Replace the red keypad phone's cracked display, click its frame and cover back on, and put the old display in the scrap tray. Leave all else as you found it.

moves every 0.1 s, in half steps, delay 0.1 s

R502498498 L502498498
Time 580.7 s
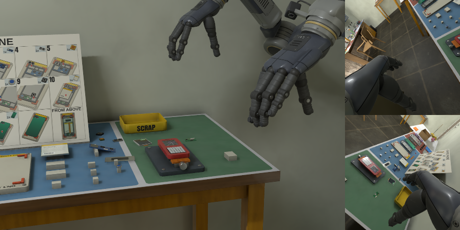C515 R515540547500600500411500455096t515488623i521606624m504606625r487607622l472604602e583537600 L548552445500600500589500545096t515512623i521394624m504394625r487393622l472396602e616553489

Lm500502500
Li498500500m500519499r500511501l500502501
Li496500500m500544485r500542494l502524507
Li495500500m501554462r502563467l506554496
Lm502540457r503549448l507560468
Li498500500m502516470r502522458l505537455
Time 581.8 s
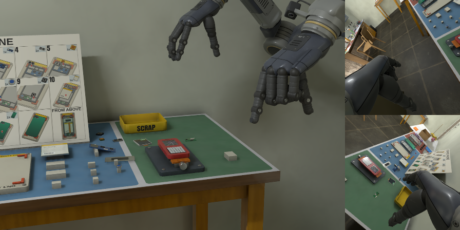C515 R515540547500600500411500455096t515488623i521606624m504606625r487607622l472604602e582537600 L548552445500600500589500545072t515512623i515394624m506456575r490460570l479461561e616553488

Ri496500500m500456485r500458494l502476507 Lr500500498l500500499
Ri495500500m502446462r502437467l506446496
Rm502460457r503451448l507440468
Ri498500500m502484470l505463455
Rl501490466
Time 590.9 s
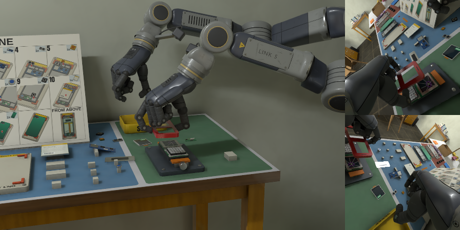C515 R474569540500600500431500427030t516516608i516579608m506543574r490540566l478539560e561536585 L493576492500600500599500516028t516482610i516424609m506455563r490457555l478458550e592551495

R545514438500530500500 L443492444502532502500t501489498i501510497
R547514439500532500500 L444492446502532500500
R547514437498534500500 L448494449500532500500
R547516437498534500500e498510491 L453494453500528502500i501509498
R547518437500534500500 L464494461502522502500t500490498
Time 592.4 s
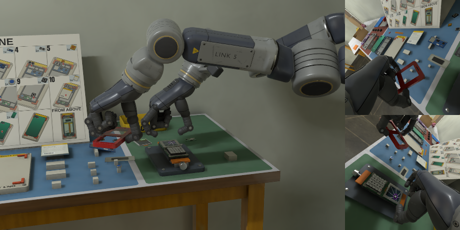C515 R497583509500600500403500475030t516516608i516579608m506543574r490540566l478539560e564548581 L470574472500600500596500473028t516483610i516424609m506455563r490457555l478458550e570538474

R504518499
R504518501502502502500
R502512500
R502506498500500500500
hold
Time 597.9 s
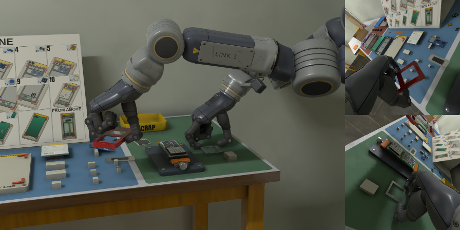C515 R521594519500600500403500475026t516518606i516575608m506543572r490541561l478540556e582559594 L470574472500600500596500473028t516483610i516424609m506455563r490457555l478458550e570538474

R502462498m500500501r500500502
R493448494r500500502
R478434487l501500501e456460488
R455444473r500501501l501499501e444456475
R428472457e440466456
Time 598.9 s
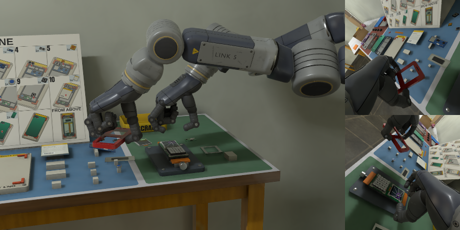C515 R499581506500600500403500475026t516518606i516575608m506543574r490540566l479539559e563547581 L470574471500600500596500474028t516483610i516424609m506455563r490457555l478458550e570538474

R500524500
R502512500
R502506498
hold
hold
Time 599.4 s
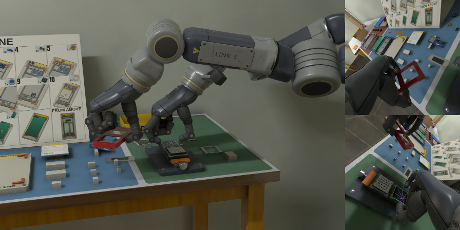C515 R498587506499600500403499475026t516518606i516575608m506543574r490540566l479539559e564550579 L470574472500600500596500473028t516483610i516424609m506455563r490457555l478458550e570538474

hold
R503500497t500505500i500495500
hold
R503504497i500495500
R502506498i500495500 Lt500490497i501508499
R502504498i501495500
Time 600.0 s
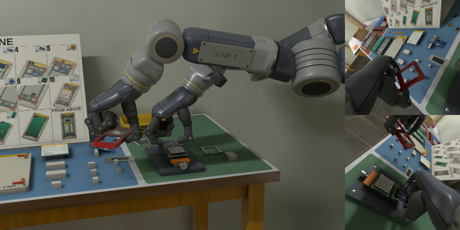C515 R498588505499600500403499475018t516523606i517570608m506543574r490540566l479539559e564550579 L470574472500600500596500473028t516483610i516424610m506455563r490457555l478458550e570538474

Rt501502500i500501500
R504500499t500499500i500499500 Li502510497
R504498499t500501499i500497499m500500499r500500499
R502496498t500502499i501495499m500500497r500500497l500500498
R502494498l500500497
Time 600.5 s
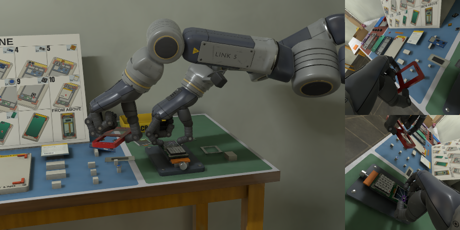C515 R498588505499600500403499475017t517524606i517569608m506543573r490540565l479539559e564551579 L470574472500600500596500473028t516482609i516423610m506455563r490457555l478458550e570538474

R502484498t501504499i501495498m500500497r500500497
R504476501t500505499i501494498m500500497r500500497l501501497
R501468504i501493498m500500497
R497464512m500500497r500500497l501501498e494478509
R490468537500496500500m500500497l500500498e503478525
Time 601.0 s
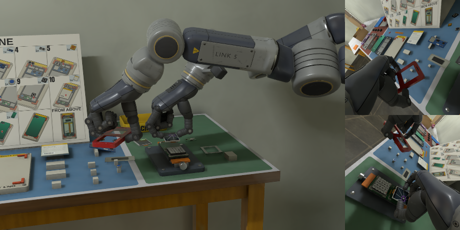C515 R498582506499600500403499475017t517524607i517568608m506543568r491540561l479540555e563549579 L470574472500600500596500473028t516482609i516423610m506455563r490457555l478458550e570538474

R482478564500492500500t500506498m500500497r500501497l500500498
R475488583500490500500
R471496592500488500500m500501498r499501498l500501498
R471500594500486500500e530496542
R473500592500486500500
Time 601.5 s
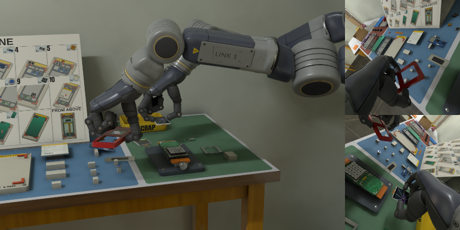C515 R491579526499600500406499467017t517524607i517568608m506544564r490541557l479541552e568546590 L470574472500600500596500473028t516482609i516423610m506455563r490457555l478458550e570538474

R473498592500488500500m500501499r500501499l500501499
R471498592500488500500
R471498592502486500500
R474498590502486500500e503486513
R476504579500490500500e500486508
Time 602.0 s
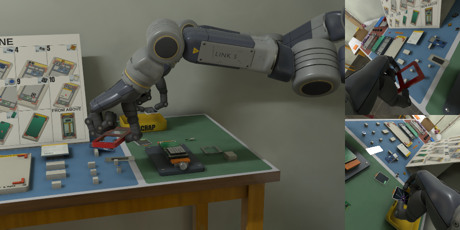C515 R483579553500600500411500455018t517524607i517568608m506545563r490542556l478542551e574545597 L470574472500600500596500473028t516482609i516423610m506455563r490457555l478458550e570538474

R482512564500494500500 Lt502491498i501510497
R490520537
R497524512
R502516500
hold
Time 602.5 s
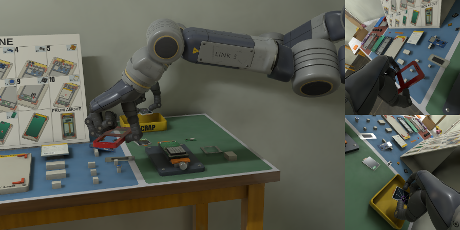C515 R479584565500600499413500451018t517524607i517568608m506545563r490542556l478542551e575545598 L470574472500600500596500473028t517482609i516423610m506455563r490457555l478458550e570538474

hold
hold
R500514498
R498530498
R498536498
R500532498
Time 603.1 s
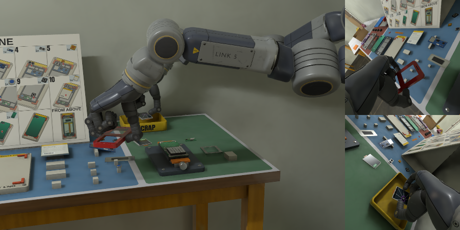C515 R478587565500600500413500451018t517524607i517568608m506545563r490542556l478542551e575547597 L470574472500600500596500473028t517482609i516423610m506455563r490457555l478458550e570538474

R500522498
R502514498
R502506498
hold
hold
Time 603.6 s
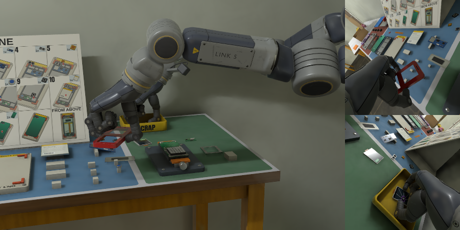C515 R478593565500600500413500451018t517524607i517568608m506545563r490542556l478542551e575549596 L470574472500600500596500473028t517482609i516423610m506455563r490457555l478458550e570538474

Rt500504498i500495499r500501500
R502498498t500502499i500498499
Rt500499500i500501500r500499500
Rt500497500i500502500r500499500
Rt500496500i500504500
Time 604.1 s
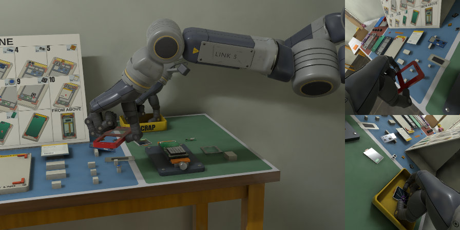C515 R478594565500600500413500451018t517524607i517568608m506545563r490542556l478542551e575550596 L470574472500600500596500473028t517482609i516423610m506455563r490457555l478458550e570538474

Rt499496500i499506500m500499504r500500503l500499503
Rm500500506r500499503 Lt499491498
Ri500502499m500500506r500499507l501498506
R502496498t500500499i500500499m500500506l500499504
R502484498m500499505l500500503
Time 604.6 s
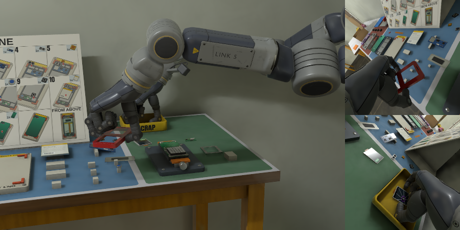C515 R478594565500600500413500451026t516519607i516574608m506545569r490541560l478540554e575550596 L470574472500600500596500473028t516483609i516423610m506455563r490457555l478458550e570538474

R502470498r500500502l500500502
R502458498r500500502e492478506
R504452493m500500501e490472508
R505450470r500500501l501500501
R506456444500502500500
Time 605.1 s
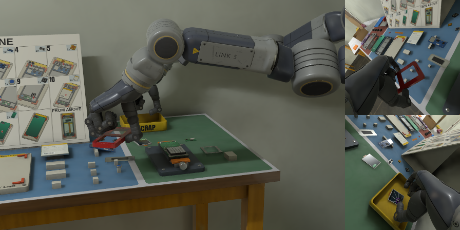C515 R478585564500600500413500451025t516519606i516574607m506544574r490541565l478540558e574545597 L470574472500600500596500473028t516483609i516423610m506455563r490457555l478458550e570538474

R506472419500504500500
R507490405500504500500
R508498399500504500500e474498470
R509502406500504500500e472494469
R508516428500504500500
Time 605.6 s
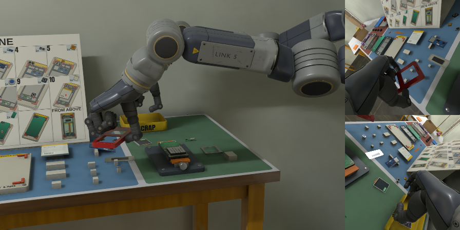C515 R479579542500600500411500454025t516519606i516574607m506544574r490541566l479540559e569543593 L470574472500600500596500473028t516483609i516423610m506455563r490457555l478458550e570538474

R504532454500504500500
R503534476
R504526493
R502514498
hold
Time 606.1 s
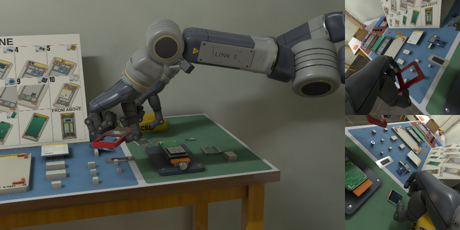C515 R480586531500600500410500456025t516519606i516574607m506544574r490541566l479540559e567546588 L470574472500600500596500473028t516483609i516423610m506455563r490457555l478458550e570538474

R502498498
hold
R502500500
R502512500502500498500
R500526500503502497500
R498532498501502496500
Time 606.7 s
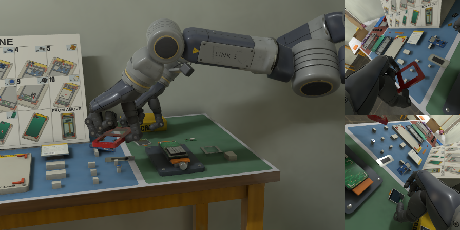C515 R480589531501600500410501456025t516519606i516574607m506544574r490541566l479540559e567547587 L470574472500600500596500473028t516483609i516423610m506455563r490457555l478458550e570538474

R500530498501500496500
R502522498
R502512500
R502506500 Lt501491499
hold
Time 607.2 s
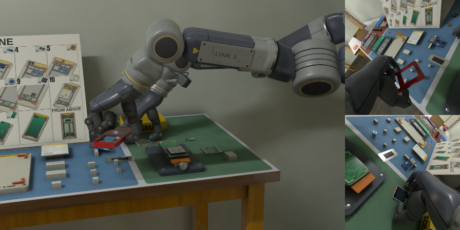C515 R479595531503600501410503457024t516519606i517574606m506544574r490541566l479540559e567549585 L470574472500600500596500473028t516483609i516423610m506455563r490457555l478458550e570538474

Ri500501502
hold
Rt500503500i500497502
Rt501504500
Ri500496501
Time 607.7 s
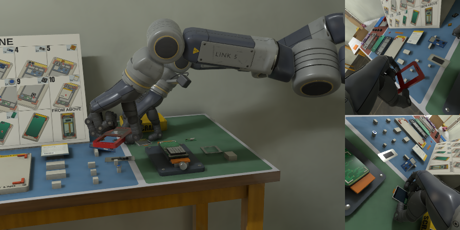C515 R479595531503600500410503457022t516521606i517572607m506544574r490541566l479540559e567549585 L470574472500600500596500473028t516483609i516423610m506455563r490457555l478458550e570538474

Rt501503500i501496501
R506506501t500503500i500496501
Rt500503500i500496501
Rt500500501i500498501
Rt500500499i500498500
Rt500502499i500497499m500500497r500500498l500500498
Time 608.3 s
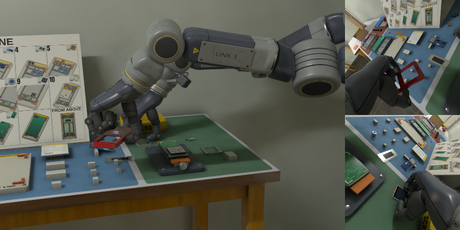C515 R479595531503600500410503457017t517524607i517569607m506544574r490541566l479540559e567549585 L470574472500600500596500473028t516483609i516423610m506455563r490457555l478458550e570538474

Rr500500497
R506504501t500504499i500496500m500500497l500500497
R504494501m500500497r500500497
R504482501i501494499m500500497r500500497l500500498e493484503
R504466499t500505498m500500497l500501498
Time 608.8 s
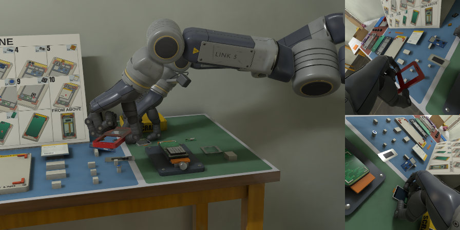C515 R479595531504600501410504457017t517524606i517569608m506544570r490540562l479540556e566549585 L470574472500600500596500473028t516483609i516423610m506455563r490457555l478458550e570538474

R505452497500502500500i501494498m500500497r500500497l501501498
R508436490499506504500m500500497l501501498
R517428477499510506500m500500497r500501497l500501498
R536450451496512507500 Lt502490498i501509497
R554478424496514507500m500501498r499501498l500501498e499506494
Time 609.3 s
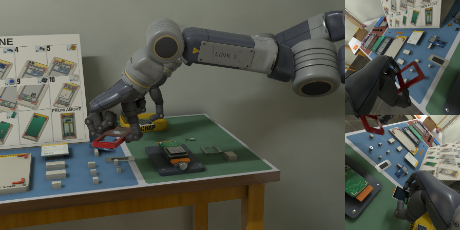C515 R482579528500600500407500462017t517524606i517569608m506544565r491541558l479541552e565544587 L470574472500600500596500473028t516483609i516423610m506455563r490457555l478458550e570538474

R562494414496514507500e495510485
R558500417496512507500e493516476
R546512432497510505500m500500499r500502499e494520474
R535522453497506503500e497520479
R520524474e501516488
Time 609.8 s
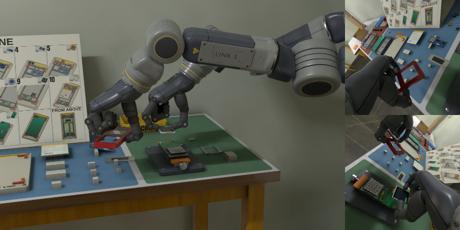C515 R496580507493600496404493473017t517524606i517569608m506545563r490543556l479542551e564547583 L470574471500600500596500473028t517483609i516424609m506455563r490457555l478458550e570538474

R508522490
R502512498
R502504500
hold
hold
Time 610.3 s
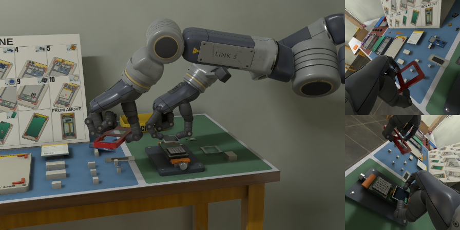C515 R497584505493600496404492473017t517524606i517569608m506545563r490543556l479542551e565550582 L470574472500600500596500473028t517483609i516424609m506455563r490457555l478458550e570538474

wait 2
R502504500501502504500 Lt499490498
R502508500502504509500
R502508500
R502506498
R503504495
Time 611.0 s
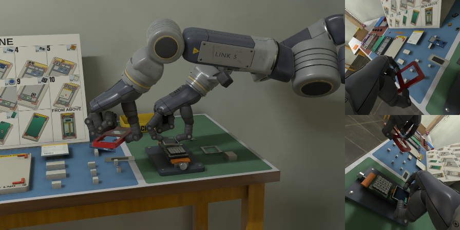C515 R497586506489599497404489475017t517524606i517569608m506545563r490543556l479542551e566552582 L470574472500600500596500473028t516483609i516423609m506455563r490457555l478458550e570538474

R504502493498500500500
R503502497490500498500
R504502501484500496500
R505500503491500496500
R508500502499500496500
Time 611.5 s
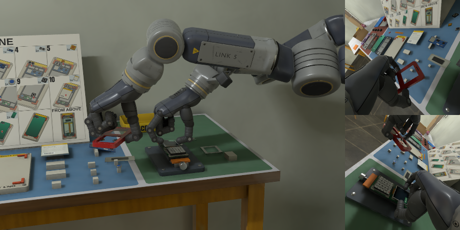C515 R498587505491599490404489475017t517524606i517569608m506545563r490543556l479542551e568554583 L470574472500600500596500473028t516483609i516423609m506455563r490457555l478458550e570538474

R504500499502500492500
R502502498503500488500
R500500500502500490500t501504500i501493497
hold
R500498500
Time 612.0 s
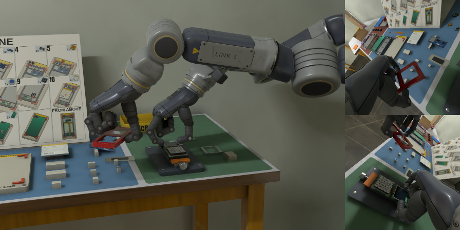C515 R498587505499600491403497475017t517525606i517570608m506545563r490543556l479542551e567553582 L470574471500600500596500473028t516483609i516423609m506455563r490457555l478458550e570538474

hold
R502500498
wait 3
R502500500
hold
hold
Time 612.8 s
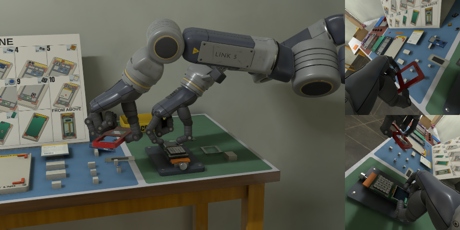C515 R498587505499600491403497475017t517524607i517569607m506545563r490543556l479542551e566552582 L470574472500600500596500473028t516483609i516423609m506455563r490457555l478458550e570538474

hold
Ri501495498
Rt500501500i500498500
Rt500499500i500501500
Rt500497500i500502500
Rt500496500i500504500
Rt499494500i499506500m500499503r500499502l500499501
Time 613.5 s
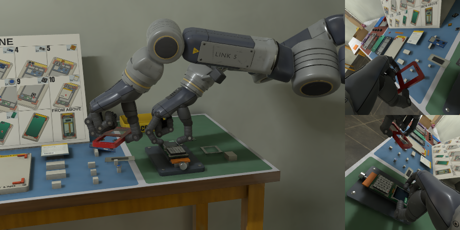C515 R498588505499600491403497475019t517523607i517570607m506545563r490543556l479542551e566552582 L470574472500600500596500473028t516483609i516423609m506455563r490457555l478458550e570538474

Ri499505500m500499507r500496503l501497503
Rm500498507r500499505l501498505
Rm500500506r500499504l500499503
R502490500m500500505r500501505l500500502
R502480500l500500503e493486503
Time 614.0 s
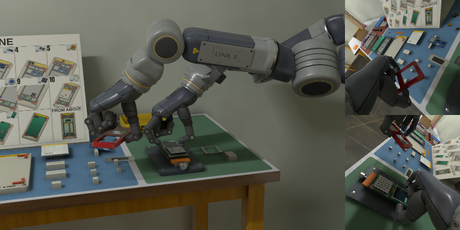C515 R498588505499600491403497475027t516518607i516576608m506543570r490541561l479540555e566552582 L470574472500600500596500473028t516483609i516423609m506455563r490457555l478458550e570538474

R508468502r500500503e491480504
R518462504l500500503
R546470514504500501500r500499501 Lt502490498
R574484525508502500500r500499501
R590494528509502498500e529508535
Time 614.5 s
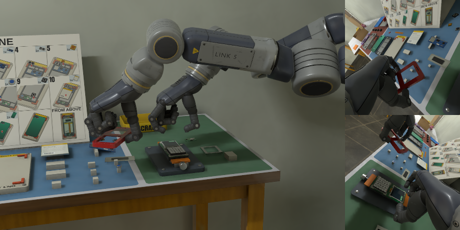C515 R502580507499600492403497475027t516518607i516576608m506543574r490541565l478539559e567550585 L470574472500600500596500473028t516483609i516423609m506455563r490457555l478458550e570538474

R594504529509502498500r500500501e533510534
R571528522509502498500e532518524
R541548511507502497500e524524510
R520546504
R508532500
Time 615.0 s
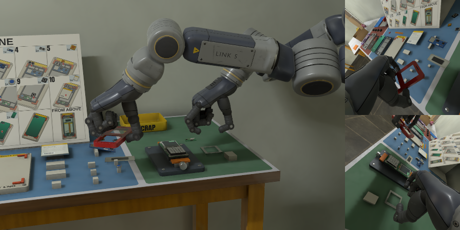C515 R522585514499600499403499477027t516518607i516576608m506543574r490540566l478539559e575554592 L470574472500600500596500473028t517483609i516423609m506455563r490457555l478458550e570538474

R502516498
hold
hold
hold
R502508498
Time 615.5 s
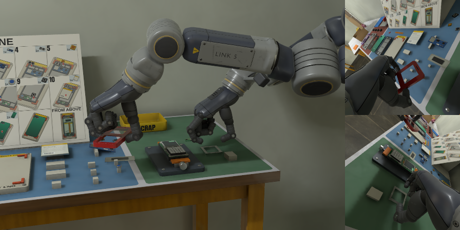C515 R523590514500600499403500477027t516518607i516576608m506543574r490540566l478539559e577557592 L470574472500600500596500473028t517483609i516423609m506455563r490457555l478458550e570538474

R502518498502502500500
R500520500
R500516498
R502512500
R502508498
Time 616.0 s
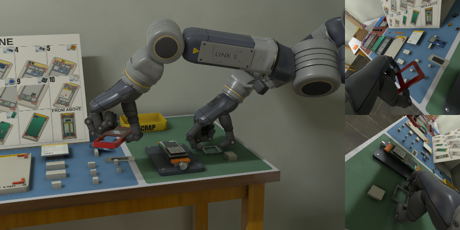C515 R522594514500600500402500478027t516518607i516576608m506543574r490540566l478539559e578558592 L470574472500600500596500473028t517483609i516423609m506455563r490457555l478458550e570538474

R502504498
hold
R502500498500502500500
Rt500500499 Lt499490498
Ri500501500
